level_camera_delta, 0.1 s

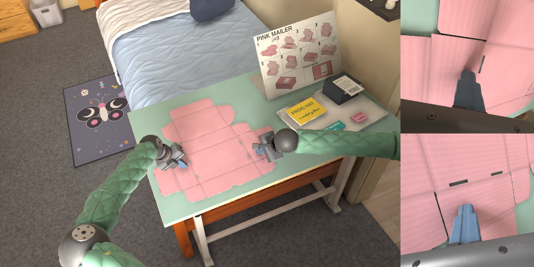R 131 1111 849, -39 82 43, -30 -55 78, 0. L -179 1112 802, 47 87 19, 81 -50 31, 0. Base. Camera 1129, -8 75 65, 99 10 0

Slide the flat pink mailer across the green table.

R511504468499500500500 L511504467499500499500 B500500500
